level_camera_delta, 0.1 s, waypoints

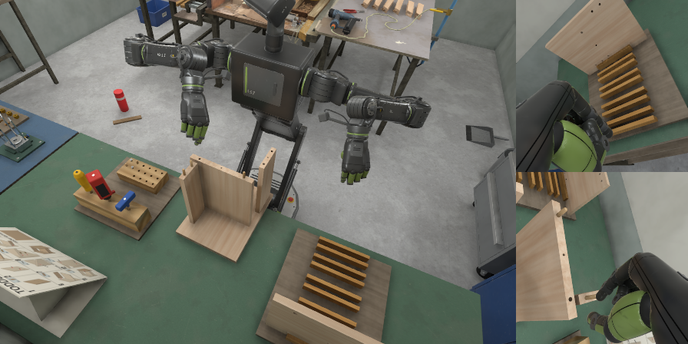R -155 616 633, -25 96 -12, 37 -2 -93, 7, tips 15 31 124, 16 63 125, 7 44 74, -10 40 66, -21 39 59. L 306 688 551, 10 100 -2, 17 0 99, 0, tips 21 -44 81, 18 -47 124, 6 -43 74, -9 -40 66, -22 -39 60. Base. Camera 1778, 4 77 64, 100 -6 0

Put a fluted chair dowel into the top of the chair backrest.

R454505525501499500501t500500500i500500500m500500500r500500500l501500500 L500501500500500500500t500500500i500500500m501500500r500500500l500500500 B500500500
